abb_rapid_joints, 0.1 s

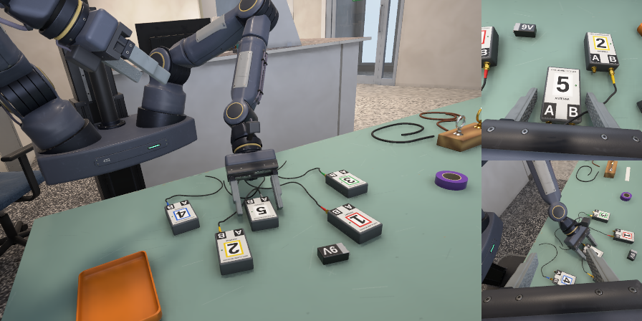R joints -4 35 7 75 26 76 82, 512 -32 308, -15 74 -66, 98 20 0, 74. L joints 23 59 24 104 11 -20 116, 598 118 20, 66 -35 -67, -46 -89 0, 74. Torso joints 502. Camera 1022 -207 362, -76 52 -40, 59 80 -9
T_ROB_R: MoveAbsJ [-3.8,35.3,6.8,74.7,25.9,76.3,81.8], vmax, fine, tool0;
T_ROB_R: g_MoveTo 74.4;
T_ROB_L: MoveAbsJ [23.1,58.8,24.4,103.6,11.0,-19.8,115.6], vmax, fine, tool0;
T_ROB_L: g_MoveTo 74.4;
Set_torso [502.3];

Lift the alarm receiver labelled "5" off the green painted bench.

T_ROB_L: MoveAbsJ [22.9,58.8,24.3,103.6,11.2,-19.7,115.6], vmax, fine, tool0;
T_ROB_L: g_MoveTo 34.4;
